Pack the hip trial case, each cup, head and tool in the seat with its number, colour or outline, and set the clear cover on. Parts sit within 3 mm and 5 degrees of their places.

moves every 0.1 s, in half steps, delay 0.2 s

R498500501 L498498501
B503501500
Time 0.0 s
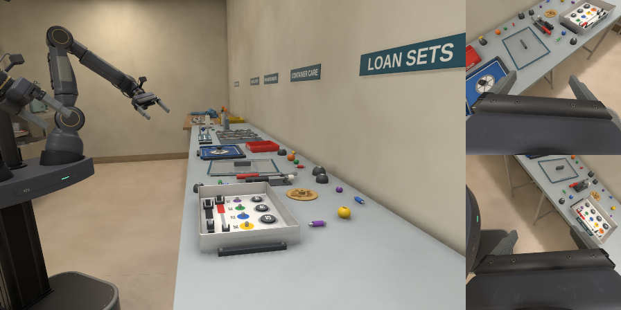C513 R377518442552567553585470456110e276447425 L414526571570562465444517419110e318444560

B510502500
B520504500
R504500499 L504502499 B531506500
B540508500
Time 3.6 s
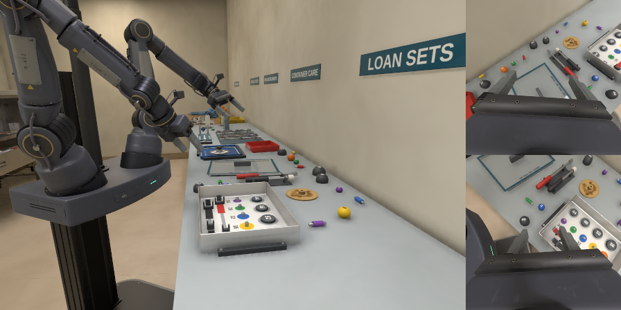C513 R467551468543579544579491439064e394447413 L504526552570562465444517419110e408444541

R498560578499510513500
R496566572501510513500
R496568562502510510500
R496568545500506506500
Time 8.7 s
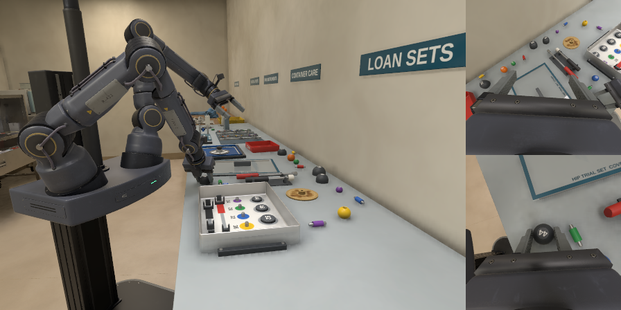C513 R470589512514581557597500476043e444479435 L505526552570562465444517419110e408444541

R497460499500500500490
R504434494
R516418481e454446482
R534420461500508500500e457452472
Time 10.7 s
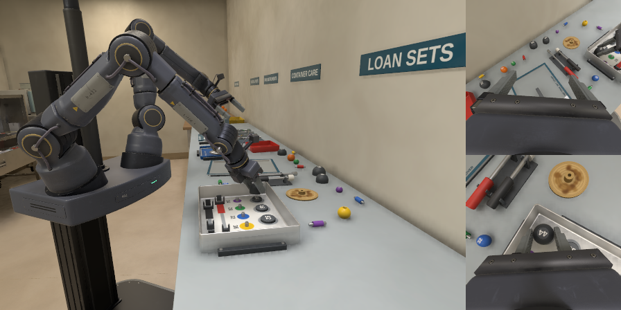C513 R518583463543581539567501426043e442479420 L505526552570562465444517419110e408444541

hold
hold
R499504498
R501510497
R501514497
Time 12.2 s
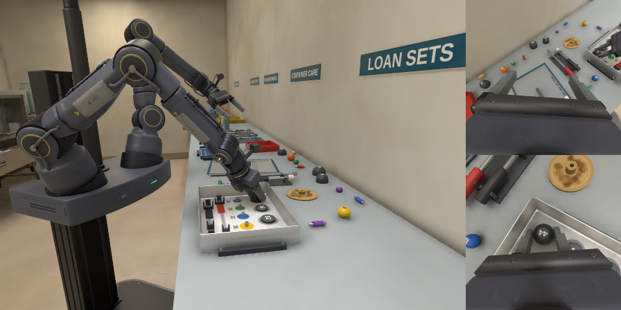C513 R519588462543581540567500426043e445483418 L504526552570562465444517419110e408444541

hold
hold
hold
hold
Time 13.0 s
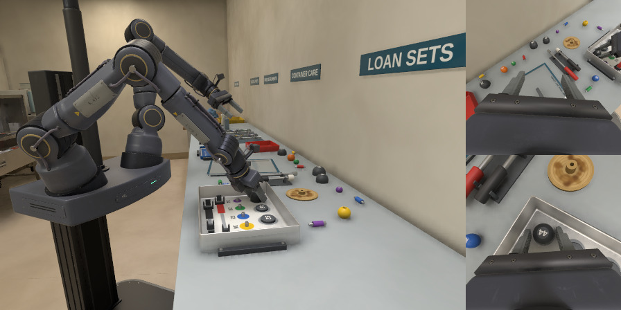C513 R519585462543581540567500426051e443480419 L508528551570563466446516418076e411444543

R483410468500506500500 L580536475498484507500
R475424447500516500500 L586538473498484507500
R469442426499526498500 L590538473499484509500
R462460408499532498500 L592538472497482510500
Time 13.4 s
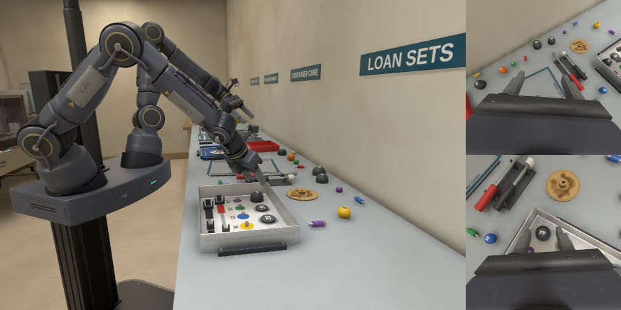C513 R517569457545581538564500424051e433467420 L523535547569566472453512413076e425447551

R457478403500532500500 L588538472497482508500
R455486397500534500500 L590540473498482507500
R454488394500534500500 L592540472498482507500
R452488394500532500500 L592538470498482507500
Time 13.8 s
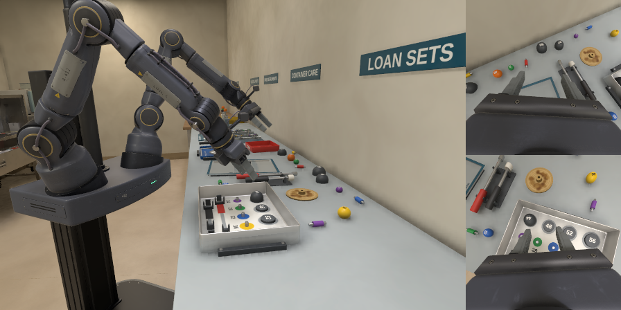C513 R509561438553581526545500411051e420458414 L543544541567571479464507407076e445453554

R453490396499532498500 L589538474498482507500
R454490400499532498500 L587538474499482509500
R453488396500534500500 L591542475497482510500
R453490396500532500500 L591540475497482508500
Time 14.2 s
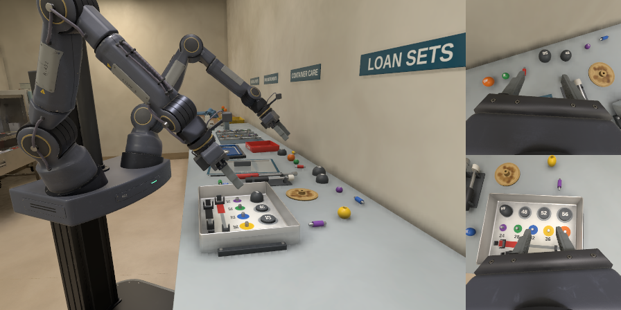C513 R499559415559580512521500402051e409454408 L563553536565575487476504403076e466462540

R453490398500532500500 L586544477497482510500
R453490398500532500500 L578550476499482509500
R453488396500532500500 L565558479500486506500
R450490395500534500500 L544564487499492503500
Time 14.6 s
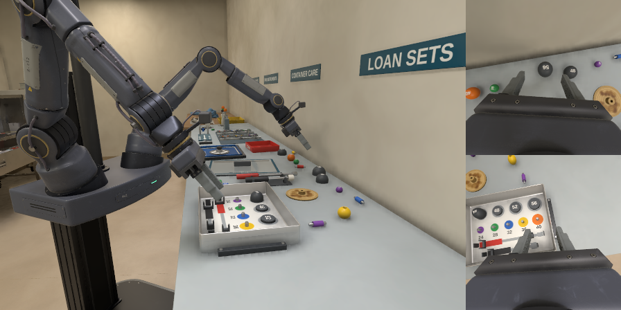C513 R489557392560580497496500400051e401451405 L583563530560580494489500401076e483478523

R452490399499534498500 L522556496
R452488399497532499500e484500491 L506542500
R450488399498532501500e491500493 L500524500
R451488397500532500500e499502496
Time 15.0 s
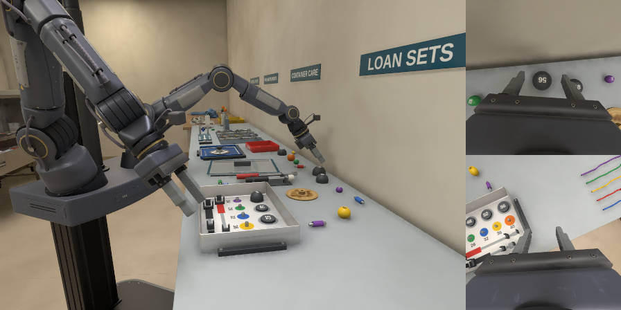C513 R477554366558579480468500405051e396451403 L592577527558581496494500400076e490490519

R452490399500532500500e507504495
R452490399499532498500e512506493
R451490403499532498500e516506492
R453490407498530501500e520510492
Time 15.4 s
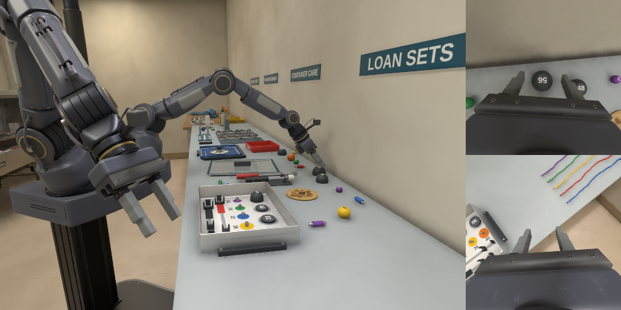C513 R466552343551579467446500416051e395451402 L592579527559581496494500400076e491491519

R460490421498526501500
R468494440499520498500
R478494461499514498500
R490496485
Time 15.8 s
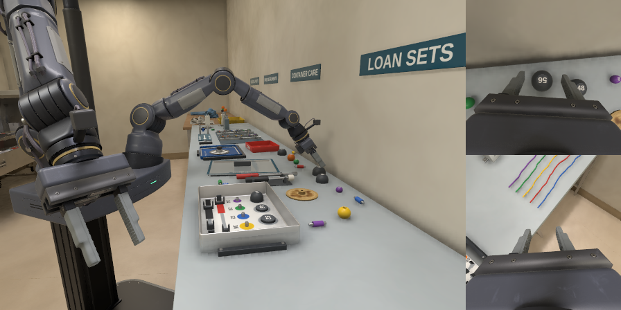C513 R458550325544579457430500428051e398453400 L592579527559581496494500400076e491491519

hold
R498500501
hold
hold
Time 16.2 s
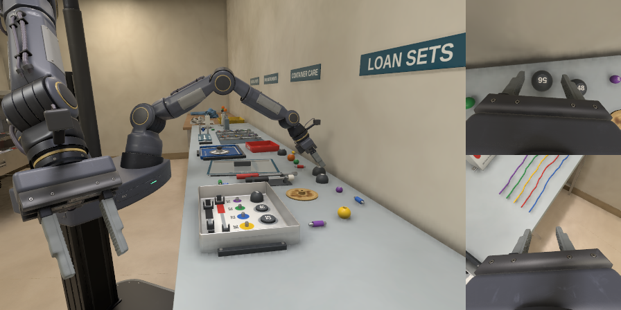C513 R457550323543579456428500430051e399453400 L592579527559581496494500400076e491491519

hold
hold
R499498503 L496496501
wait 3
L498512501
L498528501
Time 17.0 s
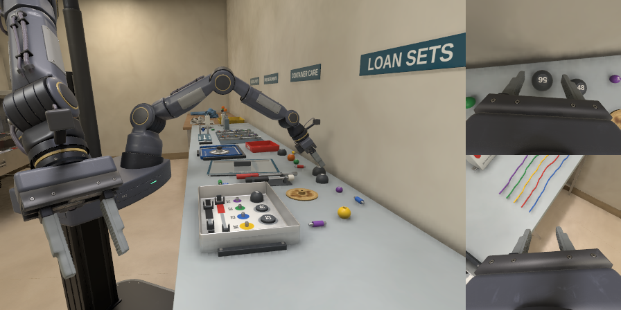C513 R457550323543579456428500430051e399453400 L592578527559581496494500400076e491491520

L499538503
L499538503
L498530501
L497522499
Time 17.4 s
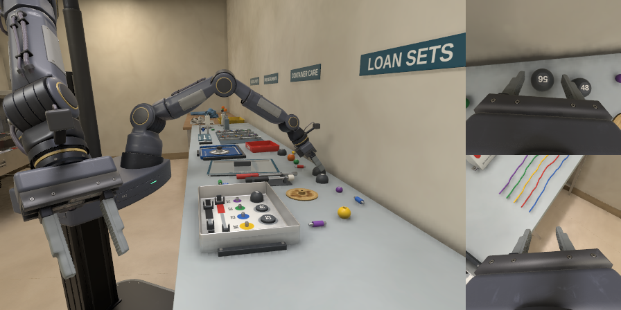C513 R457550323543579456428500430051e399453400 L592585528559581496494500400076e493495520

L498510501
hold
hold
hold
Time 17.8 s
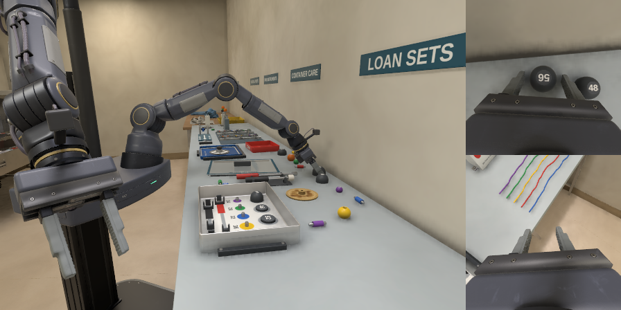C513 R457550323543579456428500430051e399453400 L592589528559581496494500400076e493497521

L498498501502500499460
L498498501502500499460
L497498499500500500460
hold
L498498501500500500460
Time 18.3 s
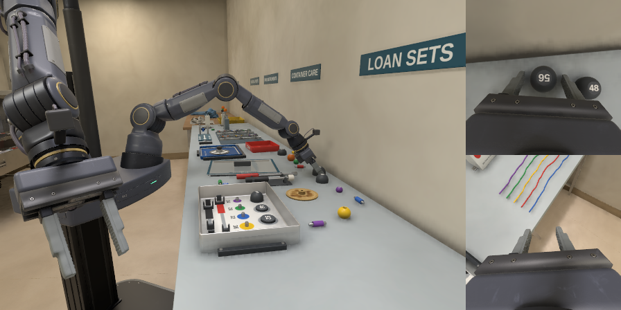C513 R457550323543579456428500430051e399453400 L592589528559581497494501400069e493497520

L498498501500500500490
L498486501499500498490e497492508
L498462501499500498490
L493434494500500500500
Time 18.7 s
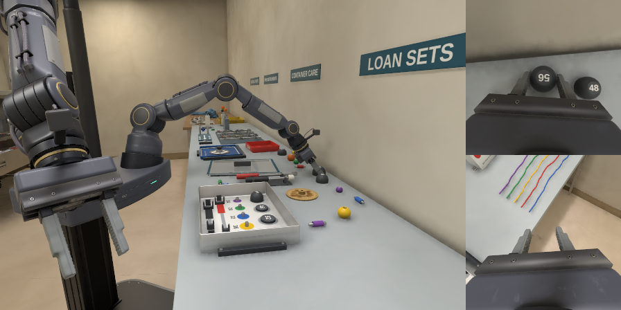C513 R457550323543579456428500430051e399453400 L592588527559581497494500400055e493496521

L487414477
R498500501 L474418456500504500500
L461440434500510500500
L454464417500514500500
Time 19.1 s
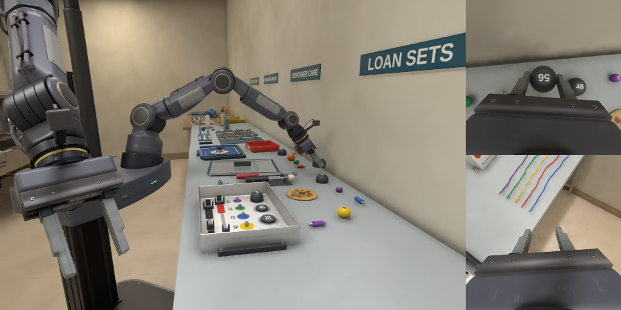C513 R457550323543579456428500430051e399453400 L590574524559581496494500400055e487485517

L449484408500516500500
L447494403500516500500
L447498405501514502500
L447498403501514502500
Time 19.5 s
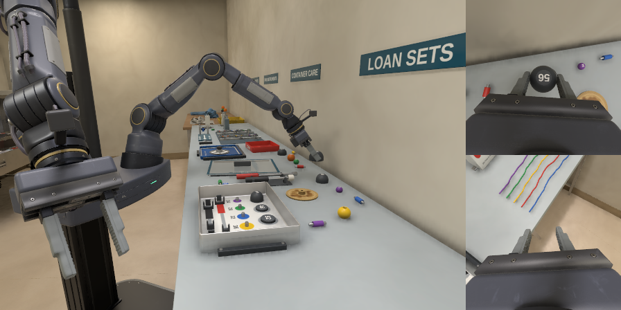C513 R457550323543579456428500430051e399453400 L580568505558581490483500401055e480476510

L446498405500512500500
L444498402498514501500e468488446
L447498405500514500500e467492442
L447500403500514500500e466494447
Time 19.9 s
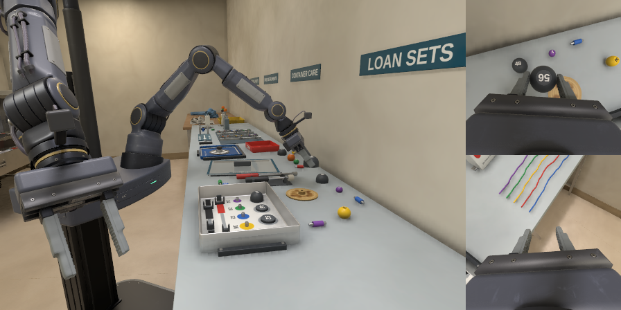C513 R457550323543579456428500430051e399453400 L567568481556581484472500404055e473471499

L446500407500514500500e468498450
L446498405500514500500e464502446
L448498406498514501500e461504444
L447498403498514501500e462506448
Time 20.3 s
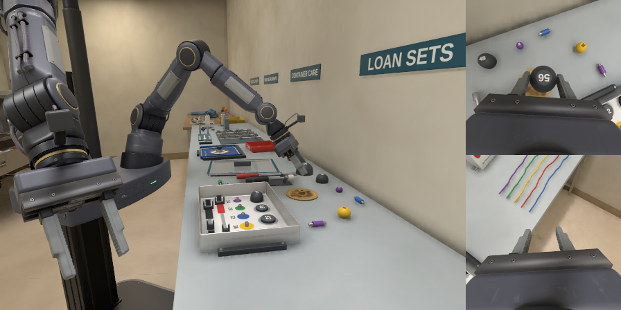C513 R457550323543579456428500430051e399453400 L557568462555581479463501407055e465470487

L445498404500514500500e460508447
L446498407500514500500e456514444
L448498406500514500500e458516448
L449500408500512500500e459520451
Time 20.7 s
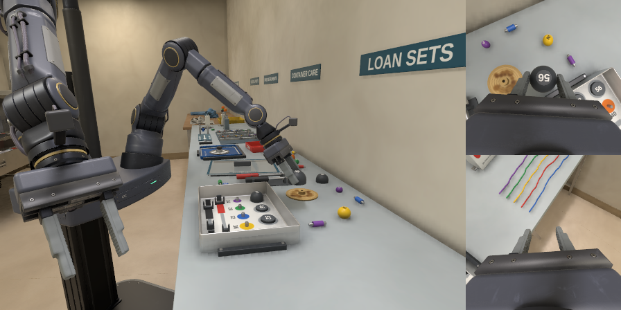C513 R457550323543579456428500430051e399453400 L545568441552581473453500412055e455472475

L446500407499514498500e453526447
L446508407499516498500
L450522410498516501500
L459542428498512501500
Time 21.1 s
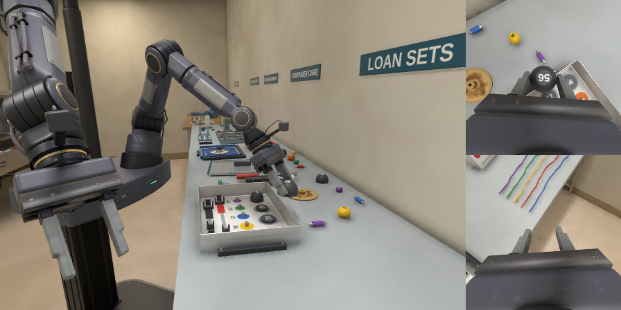C513 R457550323543579456428500430051e399453400 L532569417549581467443501418055e445477464

L472558455
L486554482
L496540495
L498524501
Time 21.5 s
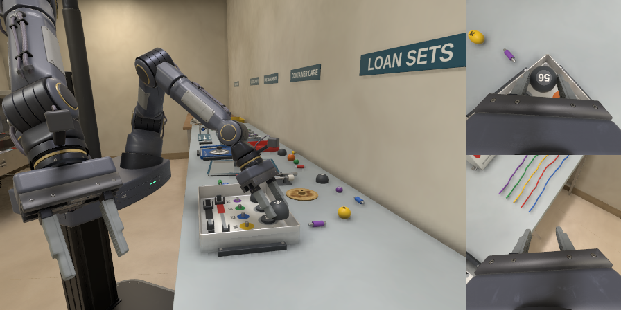C513 R457550323543579456428500430051e399453400 L526579405546581464439500421055e444485458

L499510503
L500502504
hold
hold
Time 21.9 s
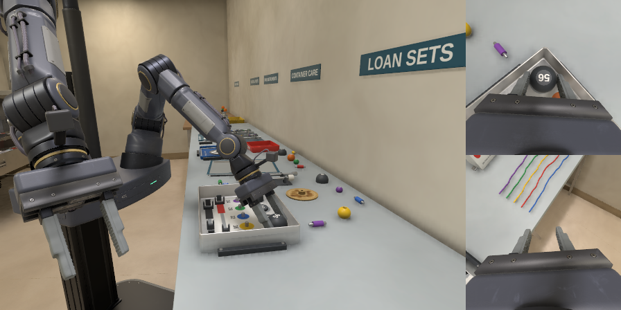C513 R457550323543579456428500430051e399453400 L526584405547581464439500421055e446487457

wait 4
L500496504
hold
hold
hold
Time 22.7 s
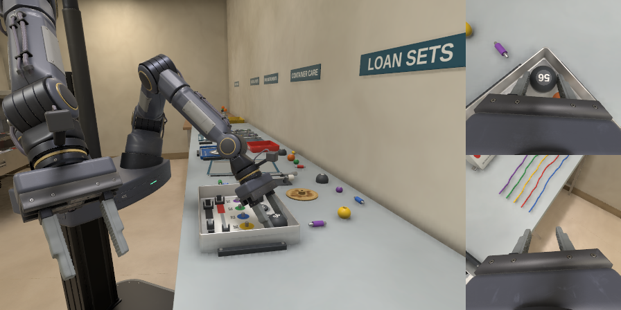C513 R457550323543579456428500430051e399453400 L526584405547581464439500421055e446487458

L499504503
L497510503
L497512503
L499512503
L499512503
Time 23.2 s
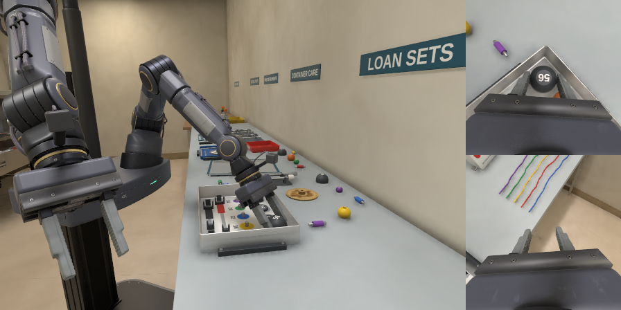C513 R457550323543579456428500430051e399453400 L526586406547581464439500421055e447488458

L499512503
hold
L499500503
hold
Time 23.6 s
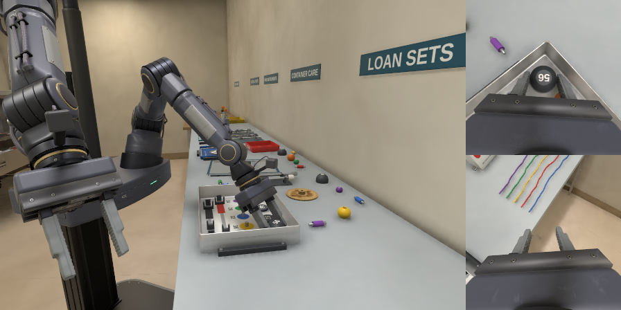C513 R457550323543579456428500430051e399453400 L526588406547581464439500421055e448489457

hold
L499500503500500500510
L499500503500500500508
hold
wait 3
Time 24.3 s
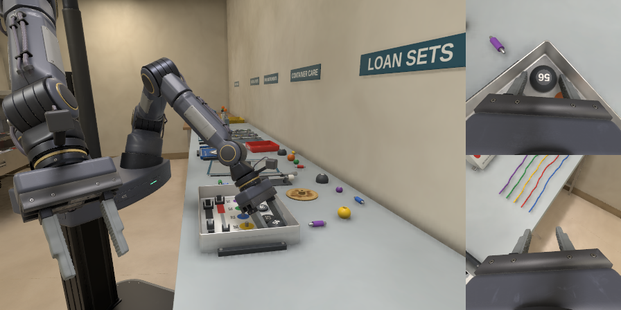C513 R457550323543579456428500430051e399453400 L526589406547581464439500421063e448489457

L499482503
L499458503
L500432511
L503416525
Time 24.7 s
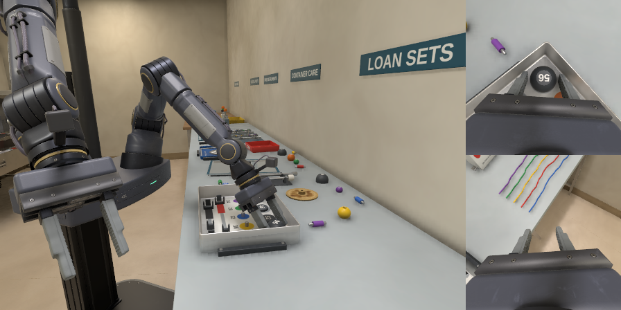C513 R457550323543579456428500430051e399453400 L526584406547581464439500421063e446487458

L510418552500496500500
L517438581500488500500
L522462599500482500500
L524482609500480500500
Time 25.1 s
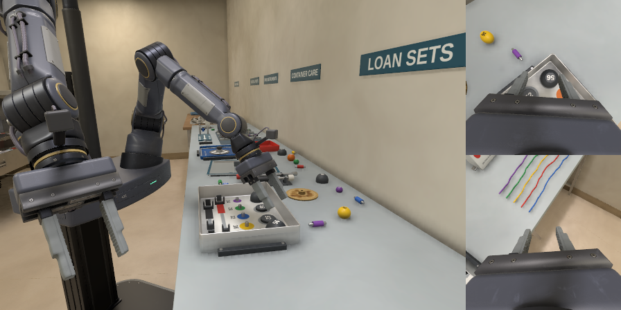C513 R457550323543579456428500430051e399453400 L528568416548581466442500419063e443475465

L523496613500482500500
L523500613500484500500
L521498612500484500500
L521498614500482500500
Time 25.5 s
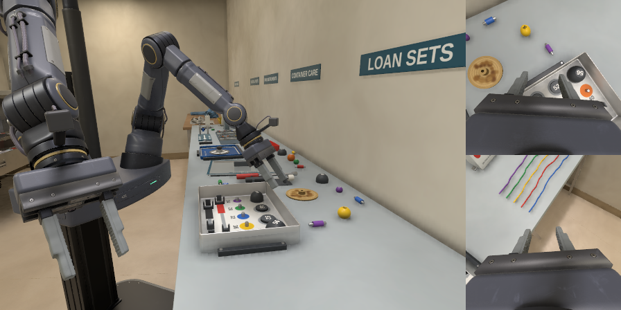C513 R457550323543579456428500430051e399453400 L534566443553581473455500411063e447466476

L523498613500482500500
L522500612501484502500
L523500613501484502500
L522498610502484499500
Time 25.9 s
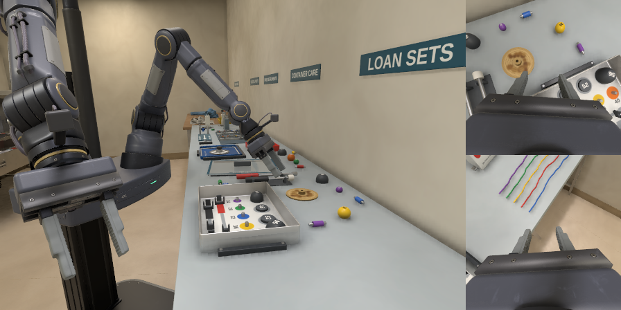C513 R457550323543579456428500430051e399453400 L538566465555581479465500406063e454461490

L522498610500482500500
L520500610500482500500
L521500614500484500500
L521498612500484500500
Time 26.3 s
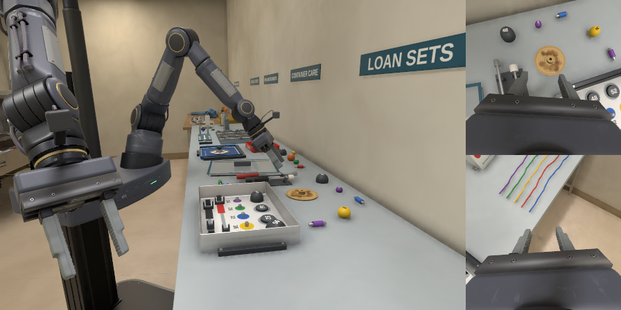C513 R457550323543579456428500430051e399453400 L543566489557581487478500402063e459459504

L521498614500482500500
L522498612500484500500
L522500612500484500500
L521498612502482499500e517508554
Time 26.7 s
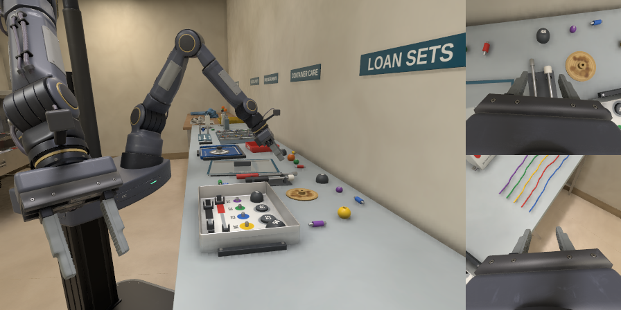C513 R457550323543579456428500430051e399453400 L548566514558581494490500401063e463458517

L521498612502482499500e515510550
L521498612499484498500e516512541
L521500612500484500500e518516536
L521498612500484500500e520518533
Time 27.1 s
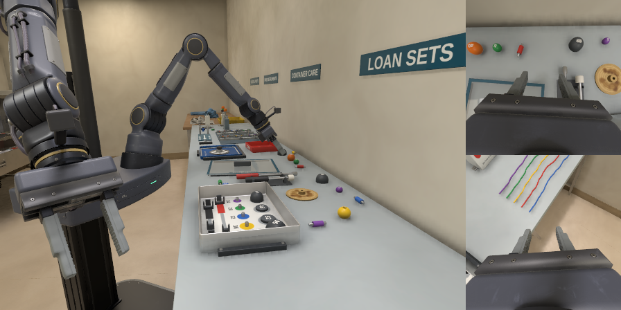C513 R457550323543579456428500430051e399453400 L553566539559581502503500400063e467460528

L519498609500484500500
L520498610500482500500
L521498612500482500500
L521498612499484498500
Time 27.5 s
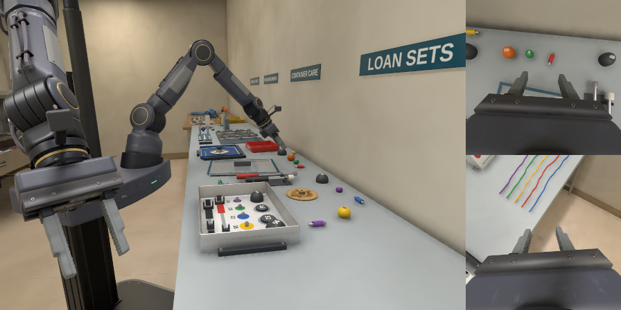C513 R457550323543579456428500430051e399453400 L558566563558581509516500401063e471465535

L520498610501484497500
L519498609502484499500
L520498610500484500500
L518498611500482500500
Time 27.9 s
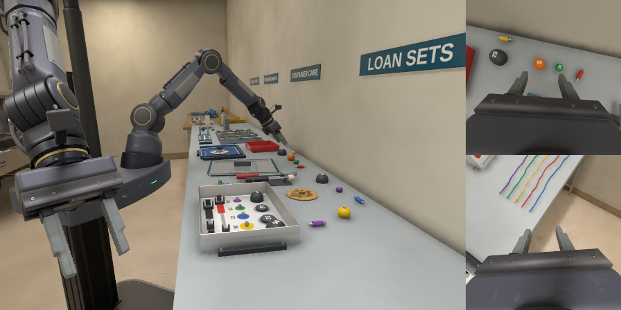C513 R457550324543579456428500430051e399453400 L563566588556581516528500404063e478473541

L518502611502482499500
L518508607501480497500
L516524595499482498500
L512544568
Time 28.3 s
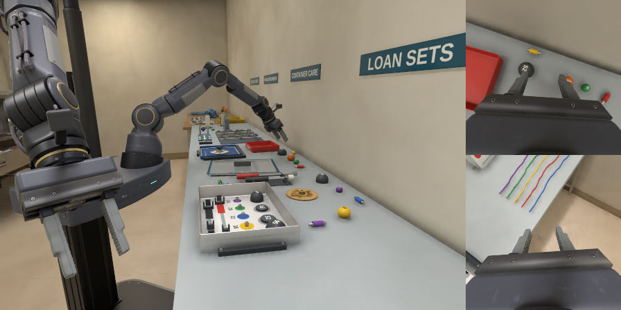C513 R457550324543579456428500430051e399453400 L568567613553581524541500409063e485487549

L505550541
L501538514502500499500
L499522503
L497508499
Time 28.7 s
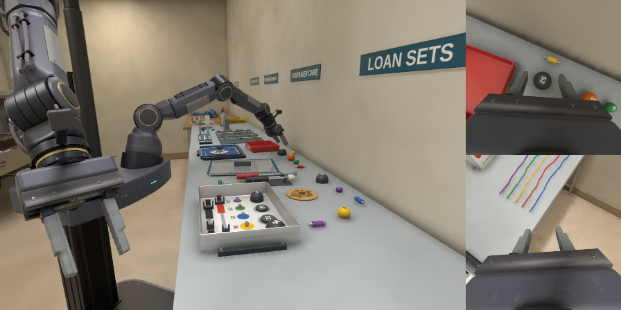C513 R457550324543579456428500430051e399453400 L570578623552581526545500410063e488499556

L497500499
hold
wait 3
L497496497
hold
